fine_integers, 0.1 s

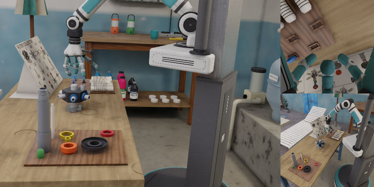R 595 200 103, 0 0 -100, 72 69 0, 98, tips 0 -119 127, 110 -36 130, 18 25 147, 13 -17 93, -29 -10 146. Base. Camera -483 1528 482, 44 -85 -27, -88 -47 6
59494,20019,10295,-12354,-28868,0,9758,0,-11880,12689,11048,-3560,13007,1796,2488,14697,1270,-1659,9309,-2904,-985,14644,0,0,0

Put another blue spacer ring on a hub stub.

62902,15638,8671,-9809,-29844,-2,9711,0,-11860,12654,11170,-3593,12889,1791,2457,14690,1267,-1650,9306,-2917,-981,14639,-1,5,-1
